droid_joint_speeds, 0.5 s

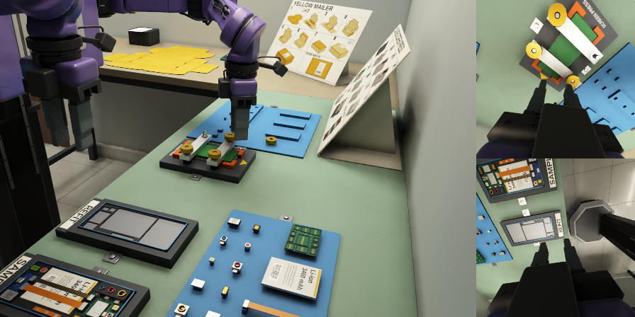R joints 146 71 42 131 74 102 -70, 381 -268 157, 0 0 -100, -100 0 0, 33. L joints 91 20 85 79 -56 -103 -60, 549 45 76, 0 0 -100, -48 88 0, 37. Torso joints 698. Base. Camera 785 -702 411, -27 85 -46, 95 32 4

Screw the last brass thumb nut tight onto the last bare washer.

[0.00, 0.00, 0.00, 0.00, 0.00, 0.00, 0.00, 0.65, 0.22, 0.10, -0.32, -0.02, 0.15, 0.24, 1.66, 0.61, -0.001, 0.000, 0.000, 0.000]
